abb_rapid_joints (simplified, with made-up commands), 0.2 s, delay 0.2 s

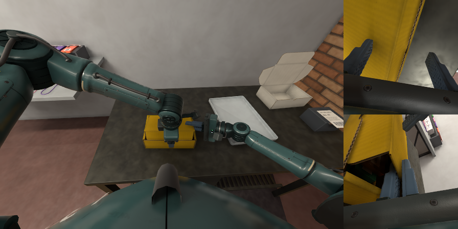R joints 24 47 -49 99 130 -30 -158, 471 -87 103, 37 91 -20, 34 7 94, 6. L joints 101 10 -115 107 77 -66 10, 413 -8 117, 27 -1 -96, -96 1 -27, 84. Torso joints 350. Base. Head -2 46. Camera 110 -2 549, 69 -2 -72, -3 -100 0
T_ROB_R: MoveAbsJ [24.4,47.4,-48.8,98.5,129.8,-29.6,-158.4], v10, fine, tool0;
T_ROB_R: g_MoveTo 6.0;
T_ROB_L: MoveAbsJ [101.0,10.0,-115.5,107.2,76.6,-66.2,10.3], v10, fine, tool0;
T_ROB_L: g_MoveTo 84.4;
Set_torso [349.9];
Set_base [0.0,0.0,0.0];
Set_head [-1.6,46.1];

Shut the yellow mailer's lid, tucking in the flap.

T_ROB_R: MoveAbsJ [24.8,47.5,-49.1,98.3,129.4,-30.1,-158.3], v10, fine, tool0;
T_ROB_R: g_MoveTo 29.0;
T_ROB_L: MoveAbsJ [100.7,9.9,-115.6,106.8,76.4,-66.0,9.7], v10, fine, tool0;
